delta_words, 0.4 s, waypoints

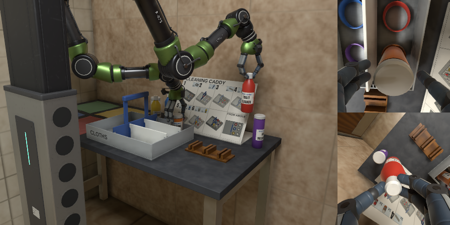R 344 166 1213, 0 100 0, -98 0 -19, 15, tips 0 -19 144, 12 14 146, -12 12 146. L 38 378 1293, 0 100 0, 63 0 78, 76, tips 0 47 145, 12 -46 146, -12 -46 146. Base. Camera 489, 0 26 96, 100 0 0

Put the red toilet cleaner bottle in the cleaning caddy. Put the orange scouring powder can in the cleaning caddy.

R up 1 close 15t500520492i500480490m500484492 L right 1 up 37 open 1t500500500i500500500m500500500 B500500500
